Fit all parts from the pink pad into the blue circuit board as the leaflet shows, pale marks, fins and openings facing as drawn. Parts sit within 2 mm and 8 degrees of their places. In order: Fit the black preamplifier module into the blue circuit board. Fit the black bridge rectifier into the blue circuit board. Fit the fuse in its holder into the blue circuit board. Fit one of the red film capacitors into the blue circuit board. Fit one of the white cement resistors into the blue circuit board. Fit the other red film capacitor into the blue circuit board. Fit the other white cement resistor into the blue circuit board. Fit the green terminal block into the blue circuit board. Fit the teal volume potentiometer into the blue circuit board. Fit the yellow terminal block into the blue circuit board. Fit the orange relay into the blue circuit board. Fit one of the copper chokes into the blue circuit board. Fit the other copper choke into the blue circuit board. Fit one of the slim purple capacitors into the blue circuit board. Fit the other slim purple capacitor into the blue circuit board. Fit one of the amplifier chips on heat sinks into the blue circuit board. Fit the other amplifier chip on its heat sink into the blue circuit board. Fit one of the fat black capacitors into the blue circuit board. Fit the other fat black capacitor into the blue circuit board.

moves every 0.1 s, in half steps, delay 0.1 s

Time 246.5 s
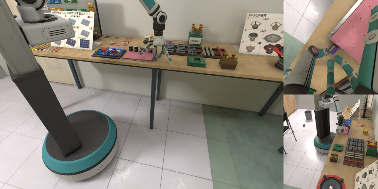C539 R529607490500600500545500590020t500482647i613463629m511515647r489514647l388464630e457477464

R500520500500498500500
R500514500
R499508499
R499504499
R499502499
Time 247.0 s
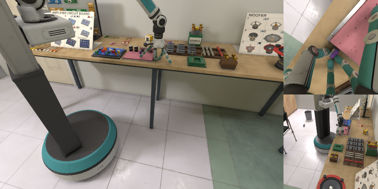C539 R529611490500600500544500590020t500482647i613463629m511514647r489514647l388464630e458479465

Rt500504500m497497500r502497500
Rt500502499m498498499r501499499
Rt500505498i496501504m497496498r503497498l502500501
Rt500504498i494502505m497497498r503497498l504501503
Ri494502505m498497499l505501504
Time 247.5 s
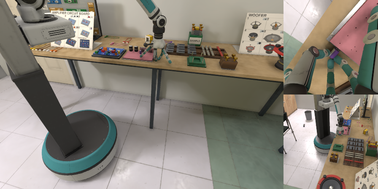C539 R529611490500600500544500590014t500485646i610464631m509512646r492512645l392465633e458480465

Ri495502505l503501502
Ri494502505
Ri494502505l499500499
Ri496501503
hold
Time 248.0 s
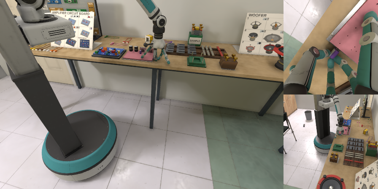C539 R529611490500600500544500590012t500485646i604466637m508512646r493510645l400467640e458480465

Ri499500500
R499496499i499501501
R500488497i497501502l496499497
R499482499
R494478500
R487478502500502500500
